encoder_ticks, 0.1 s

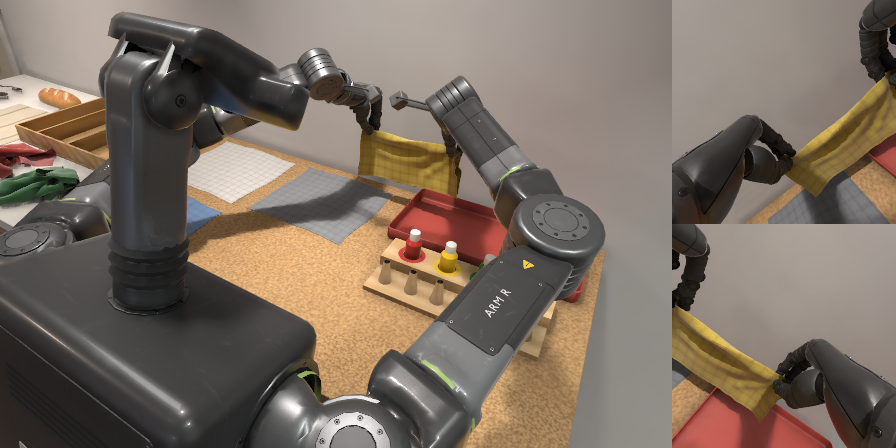R joints 114 15 -85 62 56 -60 49, 772 -53 975, 33 3 -94, 94 10 33, 0, tips 20 42 123, 23 56 126, 5 46 125, -10 43 56, -22 42 51. L joints 107 25 -72 66 53 -63 37, 773 143 975, 32 -3 -95, -94 10 -32, 0, tips 15 -41 123, 25 -51 126, 6 -54 124, -10 -43 56, -22 -41 51. Torso joints 138. Base. Camera -100 -305 1380, 71 43 -56, 54 -84 3
3351,2221,1076,2748,2689,1367,2601,0,20,42,123,23,56,126,5,46,125,-10,43,56,-22,42,51,3269,2335,1231,2804,2648,1331,2468,0,15,-41,123,25,-51,126,6,-54,124,-10,-43,56,-22,-41,51,138,0,0,2048

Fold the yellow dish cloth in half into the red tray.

3343,2280,1076,2775,2686,1401,2580,0,17,50,120,22,49,123,5,41,122,-11,43,56,-21,41,51,3271,2280,1218,2777,2611,1345,2511,0,16,-51,119,21,-40,122,5,-49,122,-10,-43,56,-21,-41,51,138,0,0,2048
